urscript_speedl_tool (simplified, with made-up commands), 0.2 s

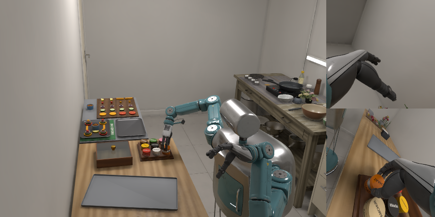R 50 990 1765, -3 100 -9, -33 -10 -94, 43, tips 15 19 124, 24 76 125, 6 77 125. L 195 590 931, -76 46 -47, 38 89 27, 96, tips 15 12 123, 21 -106 124, 4 -106 125. Base. Camera 1059, 1 38 92, 100 -3 0

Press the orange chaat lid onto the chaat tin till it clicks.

right: speedl(in_tool([0.002, 0.010, 0.023, 0.00, 0.00, 0.00]), a=5)
right: rq_move(180)
right: set_thumb([-0.004, -0.013, 0.005])
right: set_index([0.004, 0.005, 0.000])
right: set_middle([0.002, 0.006, 0.000])
left: speedl(in_tool([0.000, 0.000, 0.000, 0.00, 0.00, 0.00]), a=5)
left: rq_move(0)
left: set_thumb([0.000, 0.000, 0.000])
left: set_index([0.000, 0.000, 0.000])
left: set_middle([0.000, 0.000, 0.000])
set_base([0.000, 0.000, 0.00])
